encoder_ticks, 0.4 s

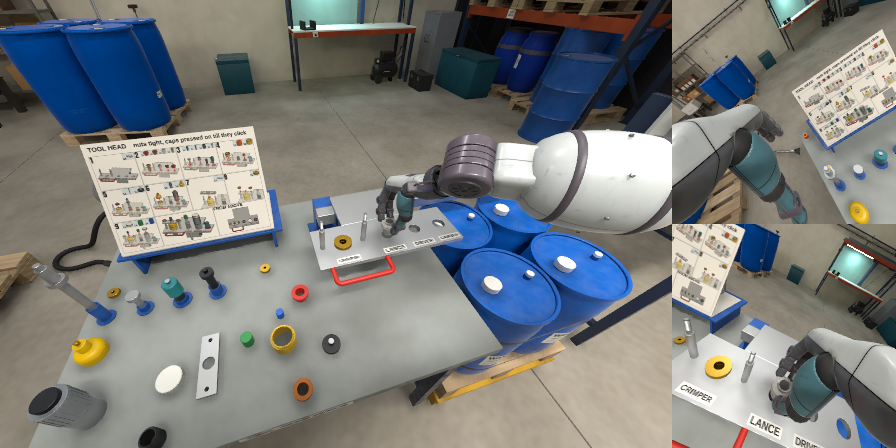R joints 107 74 -87 128 54 -59 65, 637 -268 208, 0 14 -99, 100 3 0, 30, tips 21 31 153, 35 81 155, 9 81 154. L joints 60 78 -3 109 76 -86 20, 636 544 433, 1 0 -100, -100 -1 -1, 119, tips 21 14 152, 30 -130 154, 6 -130 154. Torso joints 429. Base. Head -14 44. Camera 219 -20 646, 70 -18 -69, -24 -97 0
3261,2890,1061,3508,2663,1374,2783,30,21,31,153,35,81,155,9,81,154,2731,2941,2014,3293,2916,1068,2276,119,21,14,152,30,-130,154,6,-130,154,429,0,0,2048,1888,2548

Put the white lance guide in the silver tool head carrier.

3237,2890,1055,3504,2631,1397,2796,15,25,53,147,32,68,151,9,74,151,2732,2940,2014,3292,2916,1067,2276,119,21,13,152,30,-130,154,6,-130,154,429,0,0,2048,1887,2548
